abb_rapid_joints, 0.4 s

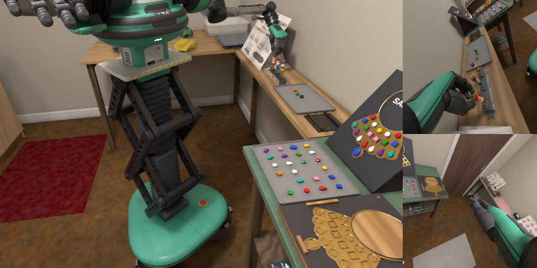R joints 66 111 -33 127 103 -76 25, 342 -377 1263, 0 0 -100, 100 0 0, 30, tips 55 104 74, 27 143 97, 5 153 102, -18 145 97, -40 123 85. L joints -45 47 73 55 94 -88 -93, 61 728 917, 0 0 -100, -95 31 0, 10, tips 13 -35 124, 22 -64 126, 4 -56 124, -13 -54 122, -28 -56 109. Torso joints 352. Base. Camera 799 -507 1334, -62 57 -55, 70 72 -4
T_ROB_R: MoveAbsJ [66.1,110.7,-33.2,126.7,102.6,-75.7,24.7], vmax, fine, tool0;
T_ROB_R: g_MoveTo 29.5;
T_ROB_R: Set_thumb [55.2,103.7,74.4];
T_ROB_R: Set_index [26.6,143.1,97.2];
T_ROB_R: Set_middle [4.5,153.3,102.2];
T_ROB_R: Set_ring [-17.6,144.7,97.3];
T_ROB_R: Set_little [-39.8,122.6,85.4];
T_ROB_L: MoveAbsJ [-44.6,46.9,73.1,54.5,94.3,-88.3,-93.2], vmax, fine, tool0;
T_ROB_L: g_MoveTo 9.6;
T_ROB_L: Set_thumb [13.3,-35.2,124.3];
T_ROB_L: Set_index [21.9,-63.5,126.2];
T_ROB_L: Set_middle [4.1,-56.0,124.3];
T_ROB_L: Set_ring [-12.9,-54.4,121.9];
T_ROB_L: Set_little [-27.5,-56.4,109.3];
Set_torso [352.2];
Set_base [0.0,0.0,0.0];

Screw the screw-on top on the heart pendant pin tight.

T_ROB_R: MoveAbsJ [66.0,110.5,-33.2,126.7,102.5,-75.8,24.8], vmax, fine, tool0;
T_ROB_R: g_MoveTo 29.4;
T_ROB_R: Set_thumb [55.2,103.6,74.4];
T_ROB_R: Set_index [26.7,143.2,97.1];
T_ROB_R: Set_middle [4.5,153.4,101.3];
T_ROB_R: Set_ring [-17.8,144.4,97.8];
T_ROB_R: Set_little [-39.9,122.6,85.3];
T_ROB_L: MoveAbsJ [-46.4,33.9,76.6,74.2,86.4,-72.7,-62.3], vmax, fine, tool0;
T_ROB_L: g_MoveTo 25.5;
T_ROB_L: Set_thumb [14.3,-26.7,124.3];
T_ROB_L: Set_index [21.0,-67.3,125.3];
T_ROB_L: Set_middle [4.1,-66.5,125.3];
T_ROB_L: Set_ring [-12.9,-66.7,121.9];
T_ROB_L: Set_little [-27.5,-68.9,109.3];
